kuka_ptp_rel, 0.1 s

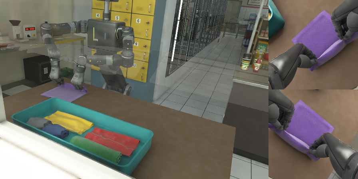R joints 86 25 -110 84 89 -58 52, 455 -66 852, -54 5 -84, 83 20 -52, 0, tips 16 38 125, 22 52 126, 4 49 125, -12 47 122, -28 49 109. L joints 65 31 -79 90 68 -78 58, 442 80 851, -53 -13 -84, -85 8 52, 0, tips 17 -41 125, 22 -53 126, 2 -47 125, -13 -47 122, -27 -49 109. Torso joints 333. Base. Camera 1576 1057 1463, -84 -39 -38, -46 89 9

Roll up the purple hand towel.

R: PTP_REL {A1 -1.18, A2 -1.63, A3 0.89, A4 -4.54, A5 2.79, A6 -1.99, A7 -3.51}
L: PTP_REL {A1 0.11, A2 -1.64, A3 0.29, A4 -4.27, A5 2.19, A6 -0.88, A7 -2.69}
